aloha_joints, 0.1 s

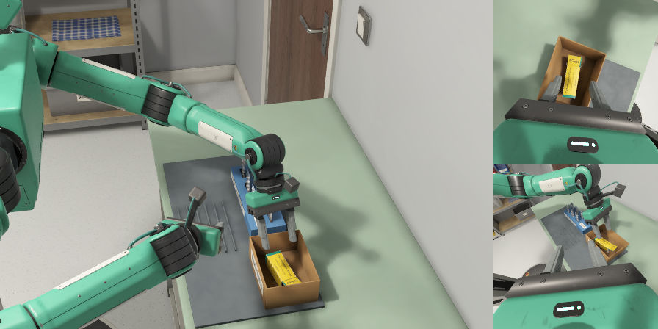R joints 93 95 -93 124 -45 44 -56, 475 -328 290, 39 78 -49, 90 -44 1, 50. L joints 68 -7 -67 61 -114 73 -18, 656 -229 124, 9 -46 -89, -98 -20 0, 56. Torso joints 678. Base. Camera 352 -1312 1214, 16 77 -61, 98 -19 2
[1.187, -0.129, -1.168, 1.060, -1.985, 1.280, -0.320, 0.51, 1.616, 1.650, -1.625, 2.161, -0.788, 0.762, -0.971, 0.45, 0.678, 0.000, 0.000, 0.000]

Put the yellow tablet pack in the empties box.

[1.197, -0.047, -1.134, 1.236, -1.977, 1.368, -0.240, 0.51, 1.616, 1.649, -1.624, 2.161, -0.788, 0.763, -0.969, 0.45, 0.678, 0.000, 0.000, 0.000]
